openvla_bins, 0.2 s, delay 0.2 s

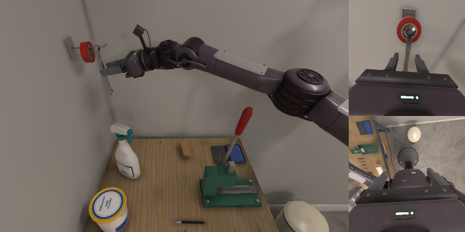R 677 -187 324, 1 80 60, 100 -1 1, 110. L -218 -153 599, -97 16 19, 6 -60 80, 46. Camera 1590, 0 -80 -60

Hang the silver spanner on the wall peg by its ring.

128 128 128 128 128 128 255 145 129 127 128 128 128 180
